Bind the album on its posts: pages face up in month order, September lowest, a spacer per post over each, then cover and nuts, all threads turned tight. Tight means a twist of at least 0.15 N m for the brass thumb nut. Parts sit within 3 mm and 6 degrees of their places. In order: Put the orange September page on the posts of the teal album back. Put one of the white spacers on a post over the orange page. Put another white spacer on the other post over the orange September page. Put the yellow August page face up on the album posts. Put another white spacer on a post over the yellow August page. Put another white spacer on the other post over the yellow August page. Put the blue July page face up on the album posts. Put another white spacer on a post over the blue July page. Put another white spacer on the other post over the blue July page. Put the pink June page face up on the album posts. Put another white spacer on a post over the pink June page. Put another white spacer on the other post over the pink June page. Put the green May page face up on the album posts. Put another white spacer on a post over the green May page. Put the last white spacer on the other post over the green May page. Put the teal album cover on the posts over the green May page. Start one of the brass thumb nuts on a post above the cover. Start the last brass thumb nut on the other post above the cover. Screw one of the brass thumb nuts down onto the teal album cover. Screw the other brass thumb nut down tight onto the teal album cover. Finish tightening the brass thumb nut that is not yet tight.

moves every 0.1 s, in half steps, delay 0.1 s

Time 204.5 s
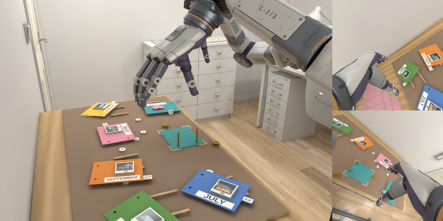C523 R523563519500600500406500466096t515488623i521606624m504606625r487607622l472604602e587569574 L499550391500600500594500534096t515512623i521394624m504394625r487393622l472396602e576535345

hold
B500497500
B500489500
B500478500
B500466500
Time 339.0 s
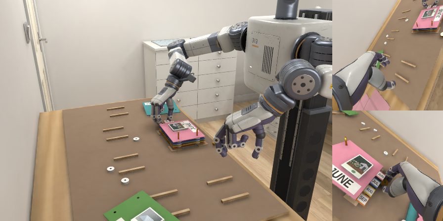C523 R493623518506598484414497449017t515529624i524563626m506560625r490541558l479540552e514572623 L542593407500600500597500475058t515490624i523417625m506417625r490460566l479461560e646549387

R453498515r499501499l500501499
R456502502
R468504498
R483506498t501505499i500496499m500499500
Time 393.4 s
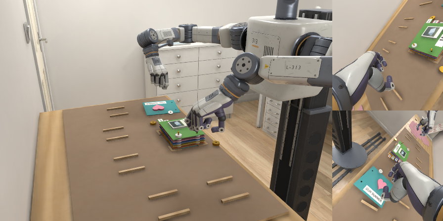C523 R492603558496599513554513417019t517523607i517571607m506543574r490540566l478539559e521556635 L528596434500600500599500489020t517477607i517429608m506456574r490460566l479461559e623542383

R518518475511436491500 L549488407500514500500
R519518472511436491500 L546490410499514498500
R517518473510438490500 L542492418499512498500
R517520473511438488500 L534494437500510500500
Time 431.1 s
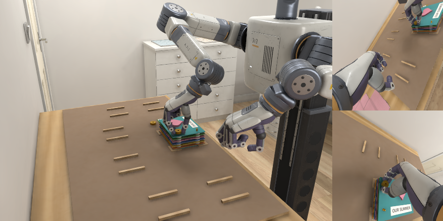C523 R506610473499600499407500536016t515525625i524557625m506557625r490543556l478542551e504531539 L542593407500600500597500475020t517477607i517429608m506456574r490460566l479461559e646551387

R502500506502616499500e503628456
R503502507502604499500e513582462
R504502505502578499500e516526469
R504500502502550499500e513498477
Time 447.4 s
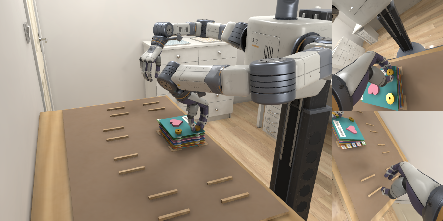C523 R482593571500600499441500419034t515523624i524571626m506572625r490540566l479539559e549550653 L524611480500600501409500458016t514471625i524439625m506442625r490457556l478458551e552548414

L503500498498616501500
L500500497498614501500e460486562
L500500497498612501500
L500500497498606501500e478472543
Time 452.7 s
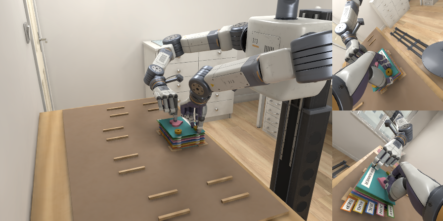C523 R504611495517586452529449419000t521544581i517549625m506543575r490540566l478539560e507567614 L524611479500600500533500406029t515475624i524431625m506431625r490460566l478461559e575528398

R500506500i500498499 L498500501500458500500e493418536
L498500501500460500500
Ri500496499 L500500500500464500500e483408562
L503500500500470497500
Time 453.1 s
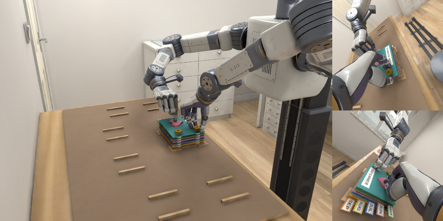C523 R504610495517586452529449419000t521544581i517549625m506543575r490540566l478539560e507567614 L524611479500600500556500417029t515475624i524431625m506431625r490460566l478461559e573511407

Ri500497499 L503500500502474499500
L499500498500474500500
Ri500497499 L496500495500474500500
L497500500500474500500
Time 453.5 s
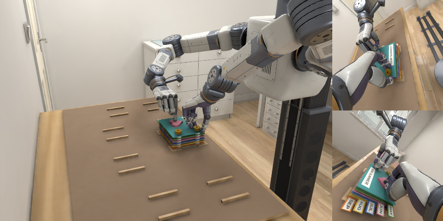C523 R504611495517586452529449419000t521544581i517547624m506543575r490540566l478539560e507567614 L524611479500600500572500431029t515475624i524431625m506431625r490460566l478461559e575518402

L497500502500474500500
L498500501500474500500
L499500498500468500500
L500502500500442500500e478534502
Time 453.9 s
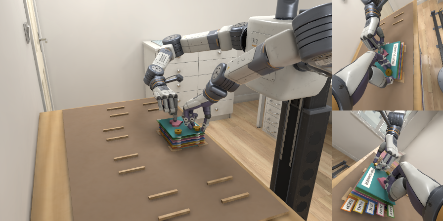C523 R504611495517586452529449419000t521544581i517548625m506543575r490540566l478539560e507567614 L524611480500600500585500447029t515475624i524431625m506431625r490460566l478461559e575525399

L498502501500412500500
L497500502500392500500e425530547
L498500501500386500500
L498500501497386500500e405516586
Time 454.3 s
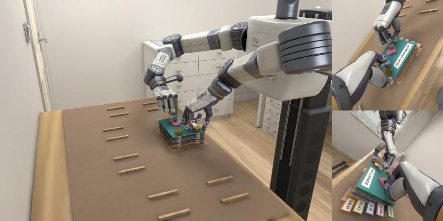C523 R504611495517586452529449419000t521544581i517548625m506543575r490540566l478539560e507566614 L524611479500600501600500506029t515475624i524431625m506431625r490460566l478461559e562532406

L498502501497388500500
L498502501499392498500e429524585
L501502502499398498500e446502576
L501500502499418498500e463488563
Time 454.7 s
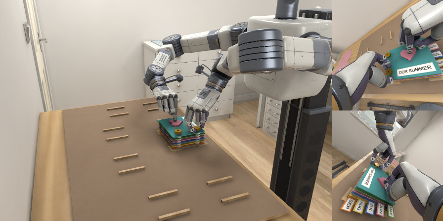C523 R504611495517586452529449419000t521544581i517548625m506543575r490540566l478539560e507567614 L524611480499600501566500575029t515475624i524431625m506431625r490460566l478461559e548535423

L500500500499440498500
Ri500497499 L499500498499468498500
hold
hold
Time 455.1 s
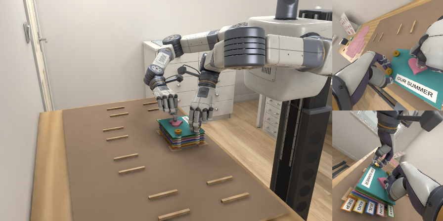C523 R504611495517586452529449419000t521544581i517548625m506543575r490540566l478539560e507567614 L524611480499600500534500594029t515475624i524431625m506431625r490460566l478461559e545535428

hold
hold
L498502501t500496500i499505500m500505500
hold
L498502501t500496500i500505500m500505500
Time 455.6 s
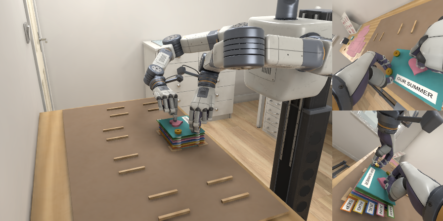C523 R504611495517586452529449419000t521544581i517548625m506543575r490540566l478539560e507567614 L524611480500600500534500594023t515473624i524434625m506434625r490460566l478461559e544535428

Lt500497500i501500500m500505500
Lt500497501i500499500m501500500
L498502501502504499500t500497501
L498502501502524499500t501500500i499501500m500502499
L500502500500552500500t501496498i499505499m500506498r500500499l500500499
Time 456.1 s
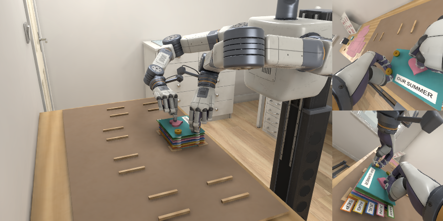C523 R504611495517586452529449419000t521544581i517548625m506543575r490540566l478539560e507567614 L524611480500600501537499593020t515469625i524434626m507434626r490460566l478461559e545535427

L500502500500580500500t501491496i499507498m499509497r500500497l501500497e530472461
L500502500500600500500t500487496i499507498m500509497
L500502500500610500500t499490497i500505499m500507498r500500497e563474424
L500500500501612502500t498492498i500503499m500505498r500500497l500500498
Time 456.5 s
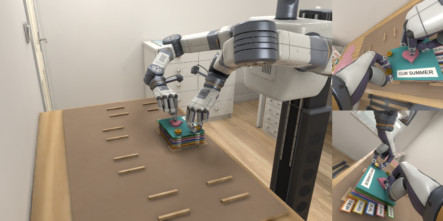C523 R504611495517586452529449419000t521544581i517547624m506543575r490540566l478539560e507567614 L524611480500600500583500555017t516469624i523437625m506437625r491460563l479461557e554529416

L500500500501616502500l500500498e589482416
L500502500500616500500r500500497l500499498
L500502500500612500500t498490497m500506498r500500497l501499498e577468452
L500502500502606499500t499488497i499504499m500507498l500499498
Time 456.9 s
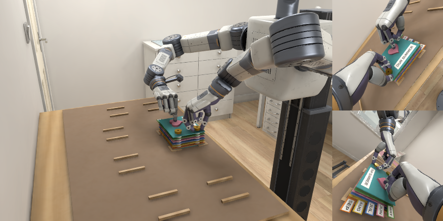C523 R504610495517586452529449419000t521544581i517547624m506543575r490540566l478539560e507567614 L524611480500600499594500467017t516469624i524437625m506437625r491460559l479460554e571524402

Ri500499499 L500500500503576500500i499505499r499499498l500499498
L497500500503540500500t498489497l500499498
L498502501502522499500t498491497i500504499r500499499
Ri499500500 L498502501500520500500t497493498i500502500m500506498r500499499l500499499
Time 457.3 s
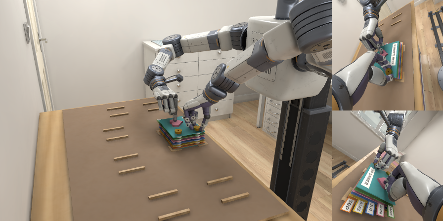C523 R504611495517586452529449419000t521544581i517547624m506543575r490540566l478539560e507567614 L524611480500600500575500434016t516469624i523438625m506437625r490459558l479459552e574516404

L498502501500520500500
L498500501500518500500t498490497i499503499r500499499
L500502500499518498500t499491497i500502499m501505498r500499499e487458538
L500502500500518500500r500498499e487464536
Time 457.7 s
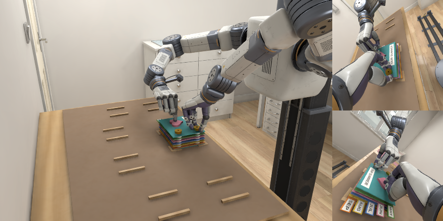C523 R504611495517586452529449419000t521544581i517548624m506543575r490540566l478539560e507567614 L524611480500600500566500425017t515469624i523438625m506437625r490458556l478458551e572508410

L496502498500516500500e492484516
L498500497500518500500e501510492
Ri500499499 L499500498500518500500e506532472
L498500501500520500500e510552458
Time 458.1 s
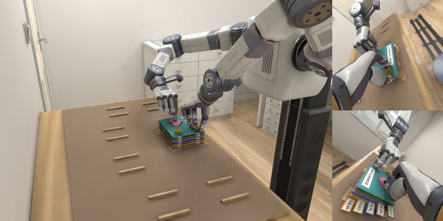C523 R504611495517586452529449419000t521544581i517548625m506543575r490540566l478539560e507567614 L524611479500600500556500417017t515469624i524438625m507437625r490457556l478458551e572508410

L498502501500534500500e516592436
L497502500500556500500
L499500498502572499500e499616454
L499500498502586499500t498489497m499506498
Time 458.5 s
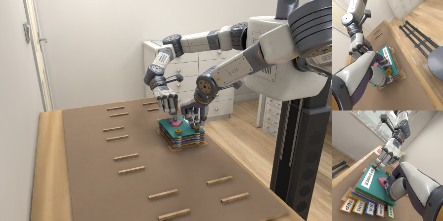C523 R504611495517586452529449419000t521544581i517546624m506543575r490540566l478539560e507567614 L524611479500600500522500402017t515469624i524438625m507436625r490457556l478458551e573529398

L498502501500602500500t498488497i499504499m499507498e451566519
L498502501500610500500t498492498i499502499m500506498
L498500501500614500500t498491497i499503499e425528557
Ri500501500 L498500501500614500500t499489497m500507498
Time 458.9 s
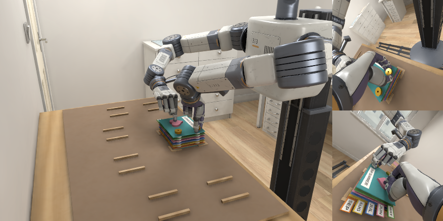C523 R504611495517586452529449419000t521544581i517546624m506543575r490540566l478539560e507566614 L524611479500600501448501415017t515469624i524438625m507437625r490457556l478458551e562540405

Ri499502500 L498502501498616501500t499487496i499504499m500507497e428510573
Ri499502500 L498502501498616501500e433500579
Ri499503500 L498502501498616501500t498488496
Ri499504501 L498500501498616501500e452492572
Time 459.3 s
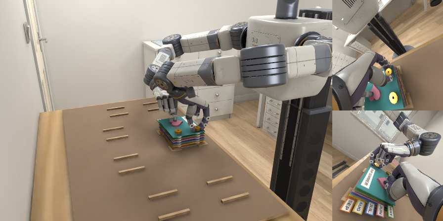C523 R504611495517586452529449419000t521544581i517547624m506543575r490540566l478539560e507567614 L524611479500600502402500481017t516469624i523438625m507437625r490457556l478458551e549542419

L498500501498616501500
Ri499505501 L498500501497612502500e471478557
Ri499505501 L498500501497608502500
Ri499506501 L498500501497588502500
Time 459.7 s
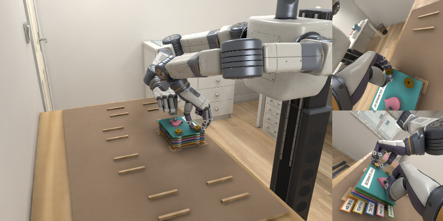C523 R504611495517586452529449419000t521544581i517548624m506543575r490540566l478539560e507567614 L524611480500600502413499550017t516469624i523438625m507437625r490457556l478458551e542539431

Ri499506501 L498500501498566501500e492484522
L498500501498540501500
Ri499506501 L500500500498518501500
Ri498508502
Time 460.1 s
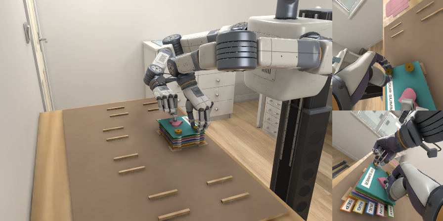C523 R504611495517586452529449419000t521544581i517548625m506543575r490540566l478539560e507566614 L524611480501600501440500580017t516469624i523438625m507437625r490457556l478458551e541537433

hold
Lt497488497
Ri499506501 Lt498494499i500502500m500503499
L500500500500500503500t500501500i500499500m500499500
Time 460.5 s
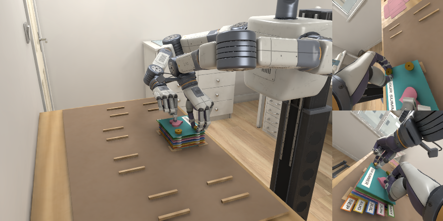C523 R504611495517586452529449419000t521544581i517550625m506543575r490540566l478539560e507566614 L524611480501600501441500581017t516469624i524437625m507437625r490457556l478458551e542537433

Lt500503500i500498500m500498500
Lt500504500i500496500m500496500
hold
Lm500497500
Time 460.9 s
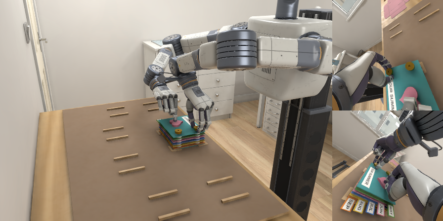C523 R504611495517586452529449419000t521544581i517550625m506543575r490540566l478539560e507566614 L524611480501600501441500581025t516473624i524434625m507433625r490457556l478458551e542537433

Ri499507501 Li500499500r500501502l500501501
hold
Ll500501501
Lr500500501l500500501
L497502500500484500500
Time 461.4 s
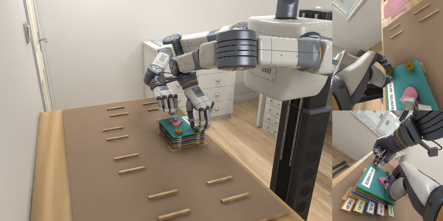C523 R504611495517586452529449419000t521544581i517550625m506543575r490540566l478539560e507566614 L524611480500600500441500581026t516473624i524433625m507432625r490458558l478459552e542537433

L499502498500460500500l501500501
L499502498500430500500e506510485
L499502498500406500500
L499500498500392500500t500501500e519516459
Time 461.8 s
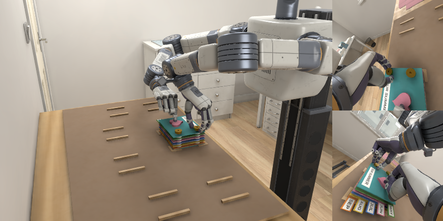C523 R504611496517586452529449419000t521544581i517550625m506543575r490540566l478539560e507567614 L524611480500600500411500546026t516473624i524433625m507431625r490458558l479459553e543539430

L500502497500390500500
L500502497500388500500e538510436
L502500499502386499500r500501502l500501501
L499502498503386500500e555498428
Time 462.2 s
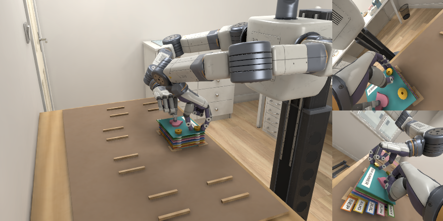C523 R504611496517586452529449419000t521544581i517550625m506543575r490540566l478539560e507567614 L524611480500600500410500457027t515474624i524433625m507431625r491458559l479459554e550542418

L500502497501386502500
L500502497500386500500l500500501e572488427
L502502499500386500500
L502502499500388500500e575470443
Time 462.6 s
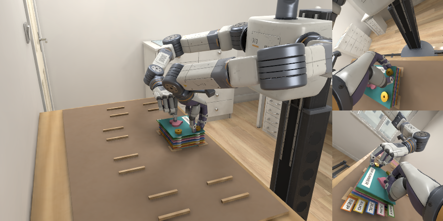C523 R504611495517586452529449419000t521544581i517550625m506543575r490540566l478539560e507566614 L524611480500600499471500404027t516474624i524433625m507431625r490459560l478460555e564540403

L502502499501392502500m499500500e566452460
L500500500501406502500i500499500
L498500501501426502500e525432503
Ri499506501 L498502501500442500500
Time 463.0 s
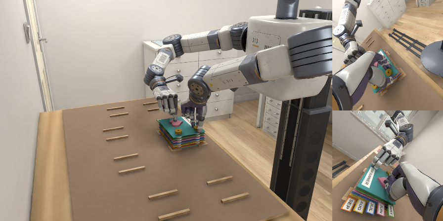C523 R504611495517586452529449419000t521544581i517550625m506543575r490540566l478539560e507567614 L524611480500600500528500404027t516474624i524433625m506431625r490459560l478460555e574528398

L498502501500450500500r500500502l500500501e492402545
L498502501500452500500m501500500
L500502497500464497500e480396580
L500500497500476497500e495458535
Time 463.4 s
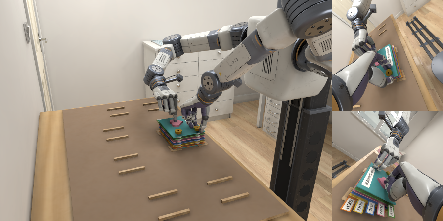C523 R504611496517586452529449419000t521544581i517550625m506543575r490540566l478539560e507567614 L524611480500600500557500418027t516474624i524432625m507431625r490459562l478460556e571506412

L499500498500482500500l501501501e504508492
L499502498501484502500
L499500498500482500500r500501501l500500501
L499500498500482500500m499500500l500500501
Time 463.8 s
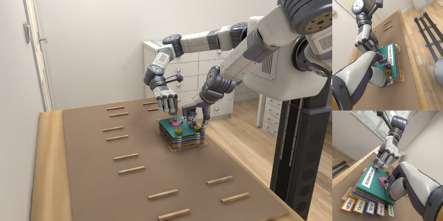C523 R504611495517586452529449419000t521544581i517550625m506543575r490540566l478539560e507567614 L524611480500600500567500426028t516474624i524432625m507431625r491459563l479461557e573512407

L497500500500484500500r500500501
L497502500500484500500t499501500i500499500r500500502l500500501
L499502498500484500500l500500501
L499500498500484500500r499500502l500500501
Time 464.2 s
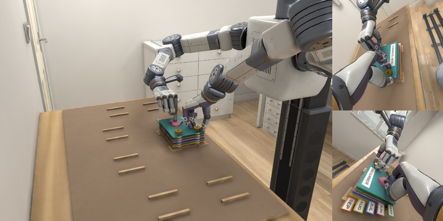C523 R504611495517586452529449419000t521544581i517550625m506543575r490540566l478539560e507567614 L524611480500600500576500435029t515475624i524431625m506431625r491460565l478460558e574519402

L500500500500484500500
L500500500500484500500r500500501l501500501
L499502498500484500500
L499500498500484500500
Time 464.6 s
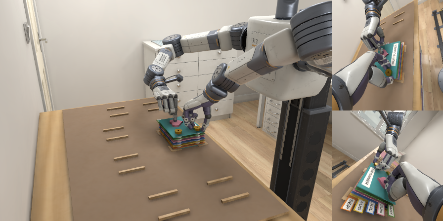C523 R504611495517586452529449419000t521544581i517550625m506543575r490540566l478539560e507567614 L524611480500600500583500444029t515475624i524431625m506431625r490460566l479461559e575523400

L500502500500458500500
L500502500500422500500e463538512
L498500501500398500500
L497500502500388500500t502500500e412522566
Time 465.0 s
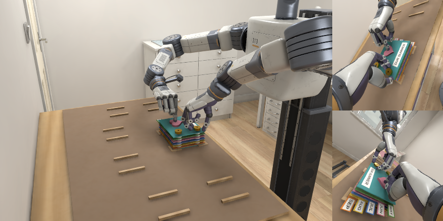C523 R504611495517586452529449419000t521544581i517550625m506543575r490540566l478539560e507567614 L524611480500600501600500499029t514476624i524431625m506431625r490460566l479461559e568530402

L497502502500386500500
L498502501499386498500e411510594
L500502500499388498500e424504591
L500500500497394500500
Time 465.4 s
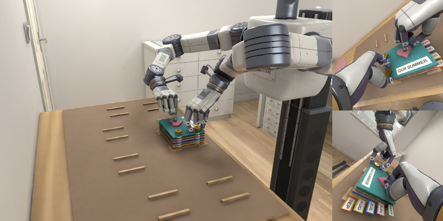C523 R504611495517586452529449419000t521544581i517550625m506543575r490540566l478539560e507566614 L524611480500600501576499565029t515476624i524431625m506431625r490460566l479461559e551532419

L500500500499410498500t500498500
L500502500499434498500t501494499i500502500m500503499r500500499l500500499
L500502500499462498500t501489498i499504499m500505499r500500497l500500497
L500502500499484498500t500497500i500504500m500504500r499500500l500500501
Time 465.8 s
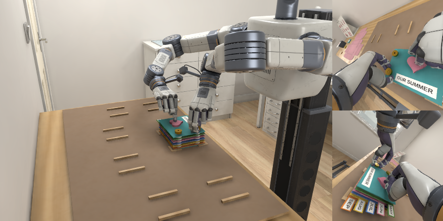C523 R504611495517586452529449419000t521544581i517550625m506543575r490540566l478539560e507567614 L524611480499600500536500593022t516470623i523433625m506434624r490460565l479460558e544537427

Lt499500501i500503501m500498501r500500501
Lt499504501i500498501m500499501
Lt500498499i500500499m500502499l500501500
Lt501492498i500502499m500505499r500500497l500500497
Lt501486496i499506498m500508497l501500497
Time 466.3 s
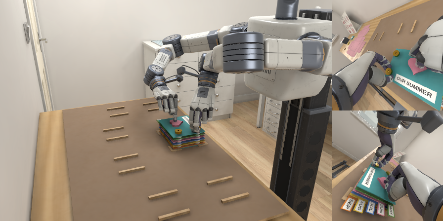C523 R504611495517586452529449419000t521544581i517550625m506543575r490540566l478539560e507567614 L524611480500600500534500594021t515470623i523434625m506434625r490460566l479461559e544538428

Li499506499m500507498r500500497
Lt501490497r500500497l501499498
Ll500500498
L500500500500516500500r500500497l500500498e505486493
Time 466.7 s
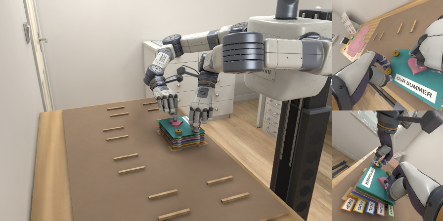C523 R504611495517586452529449419000t521544581i517550625m506543575r490540566l478539560e507567614 L524611480500600500534500594017t516468623i523436625m506435625r490460561l479460556e544538428

L500500500500540500500r500500497l500500498
L499500498500570500500
L499500498502592499500r500499497l500499498e540472448
L499500498502608499500
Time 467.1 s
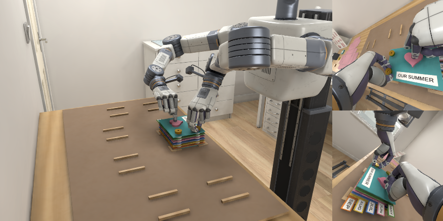C523 R504611495517586452529449419000t521544581i517550625m506543575r490540566l478539560e507567614 L524611480501600500572500569017t516468623i523436625m506436625r491460558l479460553e549533421

L500500500501612502500t500489497m500506498r499499498l500499498e573474419
L500500500501614502500t499493499i500502500m500504499r499499499
L500500500500614500500l500499499e592482419
L499500498500612500500t500492498r500498499e583476441
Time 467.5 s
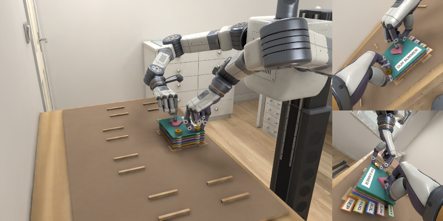C523 R504611495517586452529449419000t521544581i517550625m506543575r490540566l478539560e507567614 L524611480501600499599499484018t515469624i523436625m506436625r490458556l478459551e566528404

L500502500502608499500t500491497e562458471
L498502501503588500500t500489497i500504499m500505498
L497502502503556500500t500488496i500505498m500506497
L497500502503530500500m500506498
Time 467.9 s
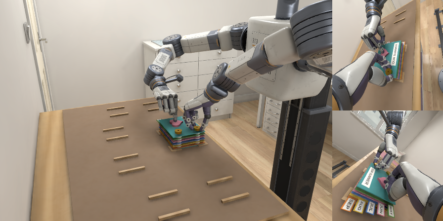C523 R504611495517586452529449419000t521544581i517550625m506543575r490540566l478539560e507567614 L524611480500600500576500435017t515469624i524438625m506437625r490457556l478458551e575519401

L497500502500520500500i499503499e494470518
L500500503500518500500t500487496m500505498
L500500503500518500500e488462530
L500502503502518499500
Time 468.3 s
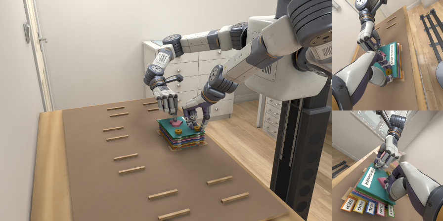C523 R504611495517586452529449419000t521544581i517550625m506543575r490540566l478539560e507566614 L524611480500600500567500426017t515469624i523437625m506436625r490457556l478458551e574513405

L500502503500518497500e484454544
L497500502500516500500e486462540
L496500501498516501500e492486519
L497500502500518500500e499512493
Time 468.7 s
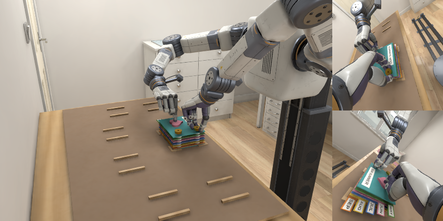C523 R504611495517586452529449419000t521544581i517550625m506543575r490540566l478539560e507567614 L524611479499600500559500419017t516469624i523437625m506436625r490457556l478458551e571506412

L498502504502518499500
L498500504502520499500e509558454
L498500504500536500500
L498500504499556498500
